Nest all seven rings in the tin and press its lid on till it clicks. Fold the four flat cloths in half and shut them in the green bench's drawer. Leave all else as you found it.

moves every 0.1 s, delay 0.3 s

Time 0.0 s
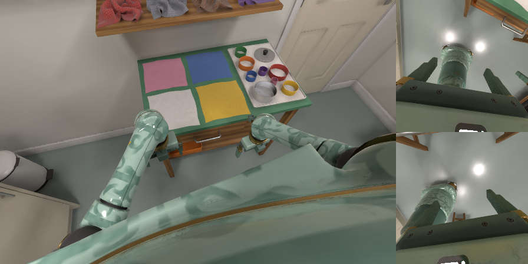C560 R554691335500600500592500540110e589597284 L467655311500600499592501538110e443604243 E478560

hold
R500495500 L490502494
R499487499 L474506486
R499481498 L463508480
R499480498 L461508478
R499481499 L461509478
R499481500 L461509478
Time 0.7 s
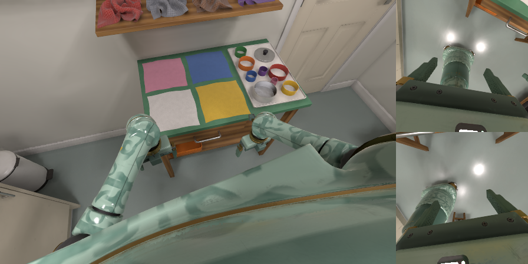C560 R554687335500600500592500540110e590596283 L460657307499600499592501538110e440606239 E478560

R499481499 L461509478500500500500e470501475
R499481498 L463508479
R499481499 L462508479
R499481499 L461509478
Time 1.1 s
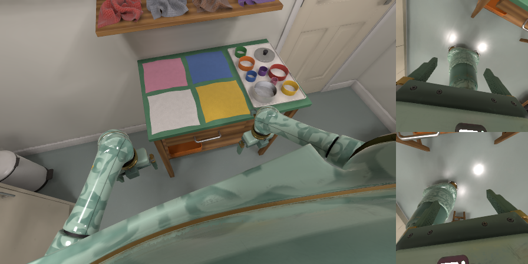C560 R554679335500600500592500539110e595593283 L443660297500600499592500538110e429608228 E478560

R499481499 L461509478501500500500
R499481499499501500500 L462509479
R499486499 L471506484
L487502493
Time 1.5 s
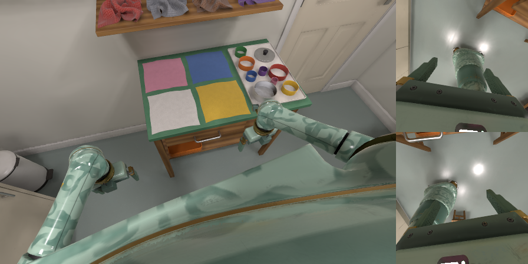C560 R553671334500600501592500539110e599590283 L427664288500600500592500538110e418607218 E478560

R500499500
hold
hold
hold
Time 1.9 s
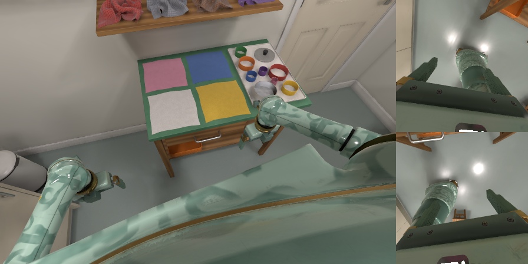C560 R553666334500600500592500539110e601588284 L417666283500600501592499538110e411604211 E478560

hold
hold
hold
R500499500e503503500 Le499505500
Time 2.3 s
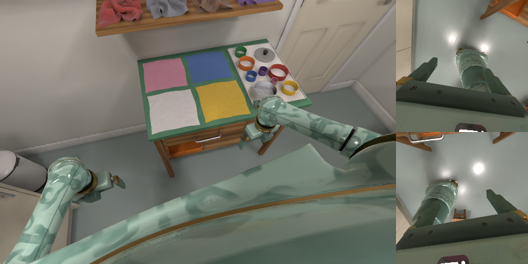C560 R553666334500600500592500539110e601588284 L417666283500600500592500538110e411605211 E478560

Re504505500 L500499500e498508500
Re505506501 Le498510500
Re505506501 Le498510500
Re506507502 Le498512500
Re506507503 Le498514500
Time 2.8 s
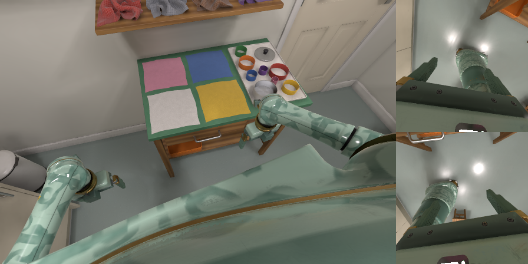C560 R553664334500600500592500539110e602588284 L417665283500600500592500538110e410605211 E478560

R500499500e507508503 L500499499e498516501
Re507509503 Le497517501
Re507509504 Le497518502
Re507509505 Le497519503
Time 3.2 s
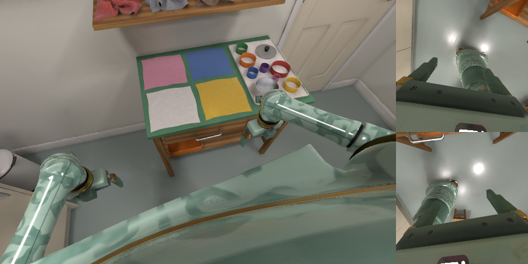C560 R553658334500600500592500539110e604585285 L417658282500600500592500538110e410604210 E478560

Re507509506 Le496519504
R499499500e507509506 Le495518505
Re507509506 Le494518505
Re507508506 Le493518506
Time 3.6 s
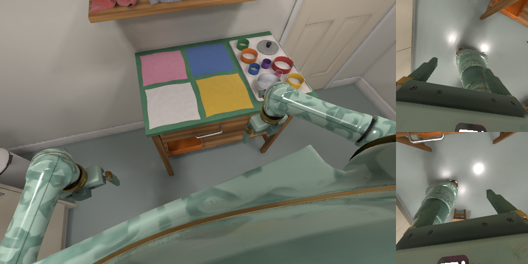C560 R554650333500600500592500538110e608581286 L418650282500600501592500538110e409604210 E478560

Re507508506 Le491517506
Re506508506 Le488515507
Re506507507 Le485513508
Re506506507 Le482511508
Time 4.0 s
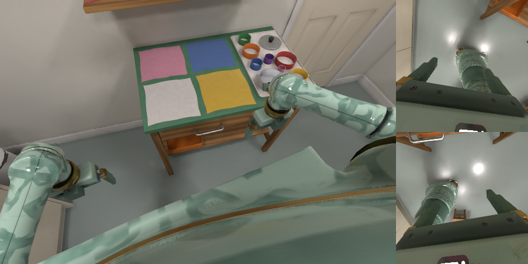C560 R554641332500600500592500538110e611576288 L418641281500600501592500538110e407603211 E478560

R500500499e506506507 Le479509509
Re505506507 Le477506510
Re505505507 Le477504510
R500500500e505504507 L500500499e478503510
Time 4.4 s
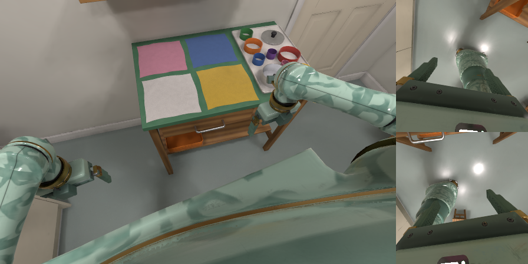C560 R554632331500600500592500538110e614570290 L419632280500600501592500538110e401599213 E478560

Re504504507 Le478503511
Re504504507 Le479503512
Re504503507 L500500500e480502512
Re503502506 Le484501510
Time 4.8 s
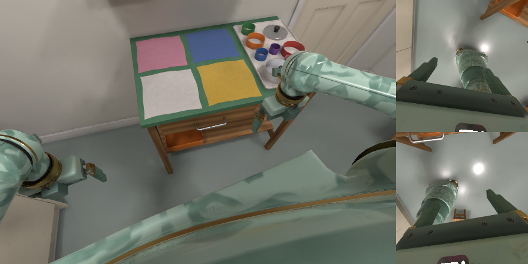C560 R555623329500600500592500538110e617563291 L419623278500600500592500538110e392593216 E478560

R500500500e502501505 Le488501508
Re501501504 L500501500e492501506
R500501499e501501503 Le494501505
Re501500502
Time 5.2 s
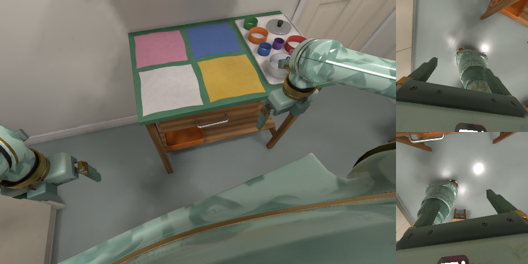C560 R556615327500600500592500538110e619556292 L420615276500600500592500539110e384585218 E478560

R500501500 L500500499
hold
hold
hold
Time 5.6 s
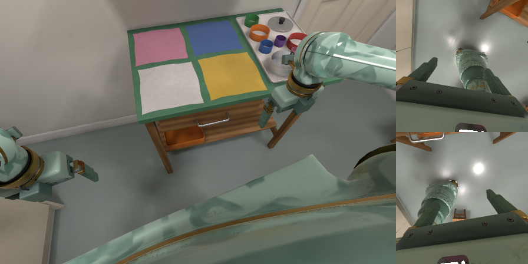C560 R556611326500600500592500538110e620552292 L421611275500600500592500539110e382582220 E478560

hold
E491498
E468491
E435483
E402474
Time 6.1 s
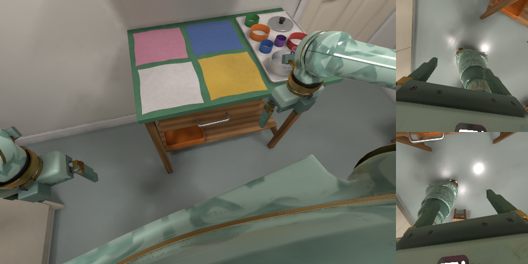C560 R556611326500600500592500538110e620552292 L420611275500600500592500539110e381581220 E478560

E376467
E363463
E363463
E377467
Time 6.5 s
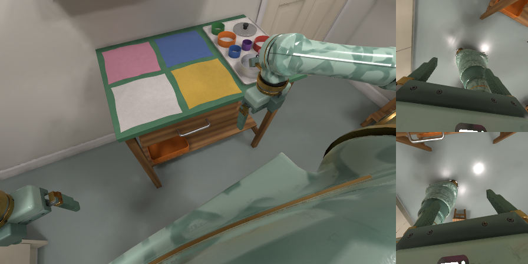C557 R534612336500600500582500558110e604553317 L413612256500600500581500558110e387583193 E465557

E404475
E441485
hold
hold
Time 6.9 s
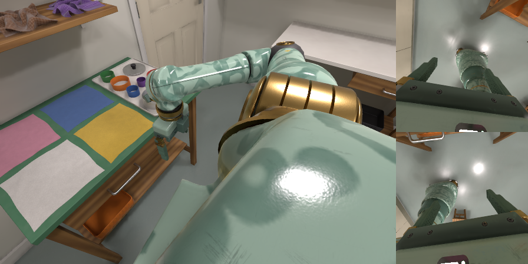C548 R472615336500600500537500593110e541556359 L414615203500600500537500593110e426586137 E432548

hold
hold
hold
hold
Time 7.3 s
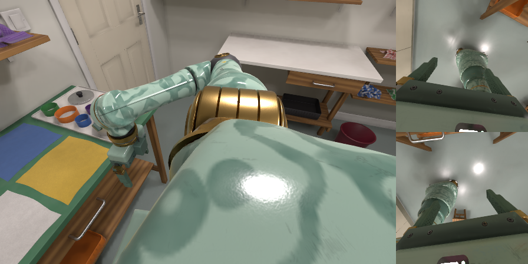C545 R451616328500600500517500598110e514557364 L421616186500600500517500599110e446587124 E420545

hold
B499499501
B498496503
B496493505
B495490508
B493488510
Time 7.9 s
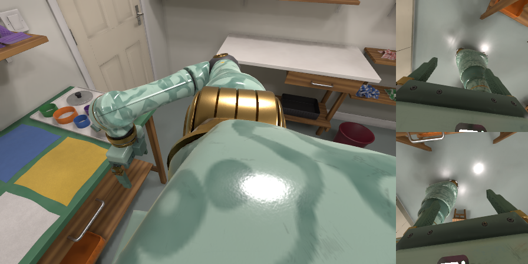C545 R451616328500600500517500599110e514557364 L421616186500600500517500599110e447587124 E420545

B492485513
B490482515
B489479517
B487476518
